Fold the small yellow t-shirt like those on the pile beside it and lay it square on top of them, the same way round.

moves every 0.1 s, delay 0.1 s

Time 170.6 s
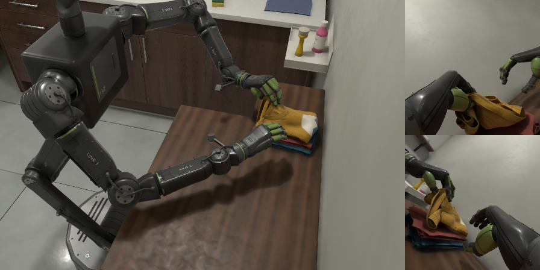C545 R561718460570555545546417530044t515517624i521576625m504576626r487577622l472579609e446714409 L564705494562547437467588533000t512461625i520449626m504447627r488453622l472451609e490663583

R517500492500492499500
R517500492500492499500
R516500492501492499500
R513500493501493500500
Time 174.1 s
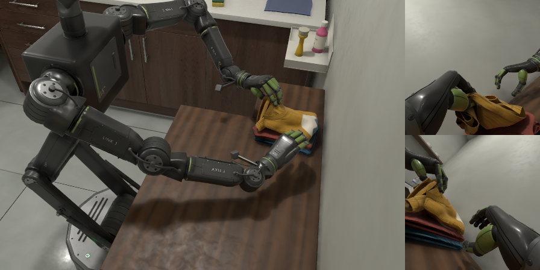C545 R575719457564553555541415534044t515517624i521576625m504576626r487577622l472579609e462699418 L564706494562547437467588533000t512461625i520449626m504447627r488453622l472451609e490663583

R500498507500510499500
R501499507500510500500
R502498507500509500500e496507506
R501499507500508500500e497505506
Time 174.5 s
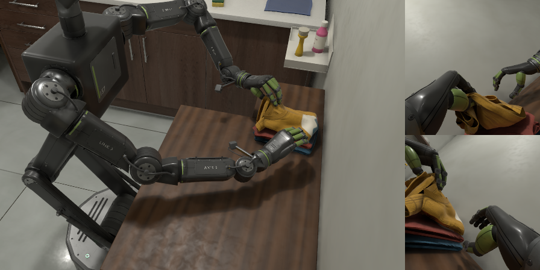C545 R576719460572553544546416528044t515517624i521576625m504576626r487577622l472579609e459704419 L564705494562547437467588533000t512461625i520449626m504447627r488453622l472451609e490663583

R500499503500506500500e499503505
L499498499
hold
hold
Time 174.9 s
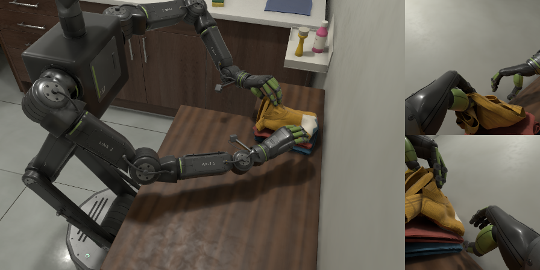C545 R577719461575554539547416525044t515517624i521576625m504576626r487577622l472579609e458705420 L564705494562547437467588533000t512461625i520449626m504447627r488453622l472451609e490663583

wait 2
R498498500
Re502503499 Le501500500
Re502506496 Le500503501
R499497499e502508494 Le499506503
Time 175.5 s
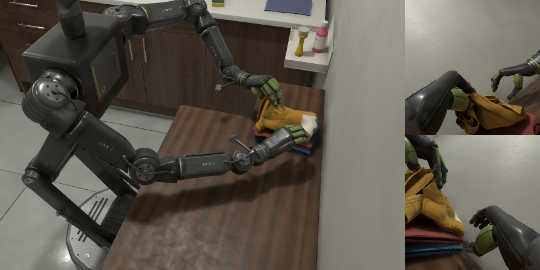C545 R577720461575554539548416525044t515517624i521576625m504576626r487577622l472579609e458707419 L564706494562547437467588533000t512461625i520449626m504447627r488453622l472451609e490664583

R499496499500500499500e503509492 L499496500e498507504
Re503511490 Le497509505
Re504511489 Le497511505
Re504510488 Le497512504
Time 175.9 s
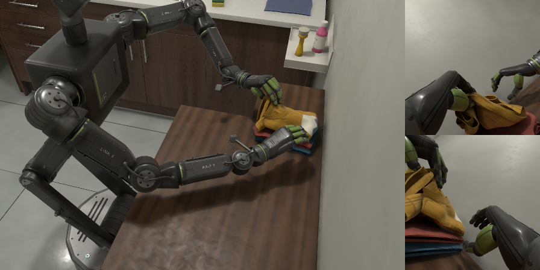C545 R577719461575553539547415525044t515517624i521576625m504576626r487577622l472579609e458712414 L564705494562547437467588533000t512461625i520449626m504447627r488453622l472451609e488668586

Re505509488 Le497512504
Re505508488 Le497512504
Re505507488 L499498499e497512504
Re505506489 L499498499e497512503
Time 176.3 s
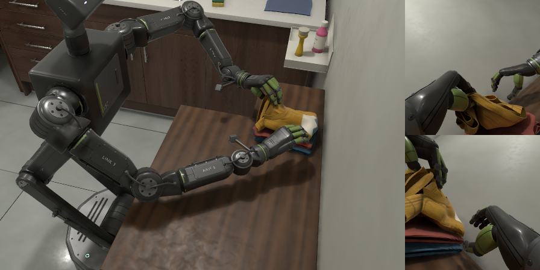C545 R577719461575553539547415525044t515517624i521576625m504576626r487577622l472579609e460716408 L564705494562547437467588533000t512461625i520449626m504447627r488453622l472451609e487673588

Re505505490 Le497512503
Re505504491 Le498511502
Re504503493 Le498509502
R498499500e503502495 L499499499e499508501
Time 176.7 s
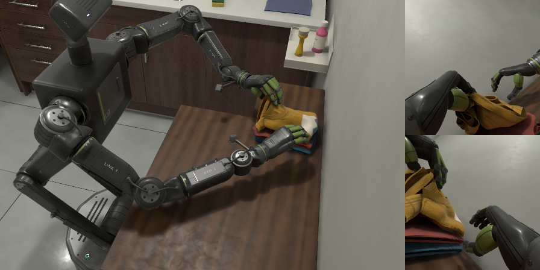C545 R577719461575553539547415525044t515517624i521576625m504576626r487577622l472579609e462718403 L564705494562547437467588533000t512461625i520449626m504447627r488453622l472451609e485677589

Re502502497 Le500506500
hold
hold
R499499499
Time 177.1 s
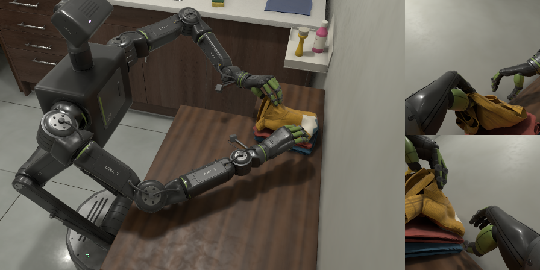C545 R577719461575553539547415525044t515517624i521576625m504576626r487577622l472579609e463718402 L564705494562547437467588533000t512461625i520449626m504447627r488453622l472451609e485679590

hold
hold
hold
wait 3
R502499504500499500500
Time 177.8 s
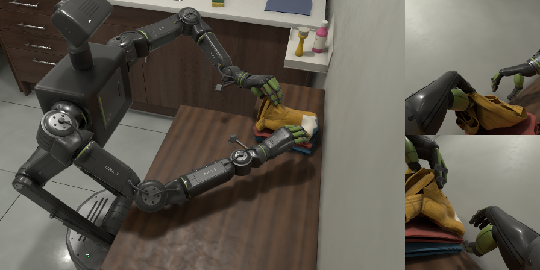C545 R577719461575553539547415525044t515517624i521576625m504576626r487577622l472579609e463718402 L564705494562547437467588533000t512461625i520449626m504447627r488453622l472451609e485679590

R505499508501497500500
R506499510501496500500
R506500510500497500500
R506499509500497499500
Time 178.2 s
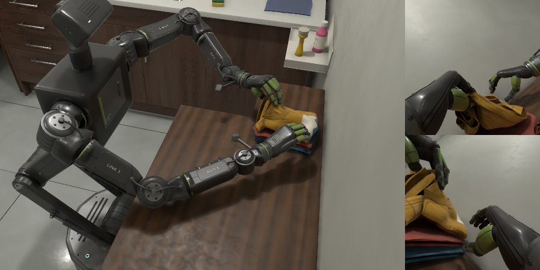C545 R580720465573553543546415526044t515517624i521576625m504576626r487577622l472579609e465718409 L564705494562547437467588533000t512461625i520449626m504447627r488453622l472451609e485679590

R505500509500497499500 L498499499
R504500507
R504499506
R505499505
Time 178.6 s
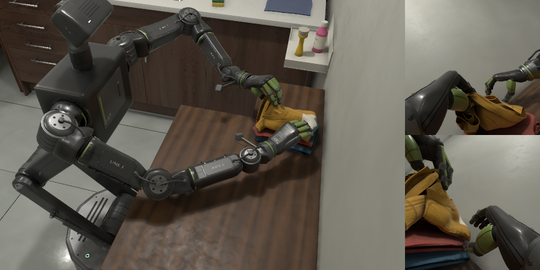C545 R583720469572553545545415528044t515517624i521576625m504576626r487577622l472579609e467717415 L564705494562547437467588533000t512461625i520449626m504447627r488453622l472451609e485679590

R504499505e506493510
R504499505
R504499505
R504499506
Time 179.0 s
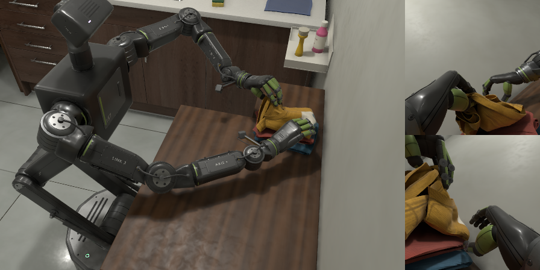C545 R585720471572553545545415528044t515517624i521576625m504576626r487577622l472579609e469714420 L564706494562547437467588533000t512461625i520449626m504447627r488453622l472451609e485679590

R503499505
R501498502
R499498500
hold
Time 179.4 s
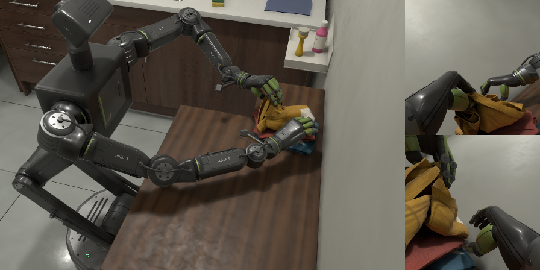C545 R587720473572553545545415528044t515517624i521576625m504576626r487577622l472579609e470713423 L564706494562547437467588533000t512461625i520449626m504447627r488453622l472451609e485679590

hold
hold
hold
hold
hold
R498498499
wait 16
R498496499
R497495499500499500500
R497494498e502494494
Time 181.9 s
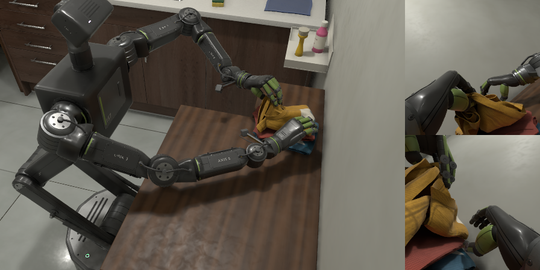C545 R587720473572553545545415528044t515517624i521576625m504576626r487577622l472579609e470713422 L564706494562547437467588533000t512461625i520449626m504447627r488453622l472451609e485679590

R498494498500499500500e503492495
R500496501500499500500
R501498506
R501499508500499500500
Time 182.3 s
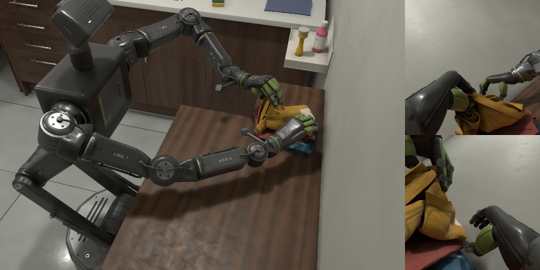C545 R587718473571553546544415529044t515517624i521576625m504576626r487577622l472579609e472710422 L564705494562547437467588533000t512461625i520449626m504447627r488453622l472451609e485679590

R502499507
R502498507
R501498507500499500500
R502499507
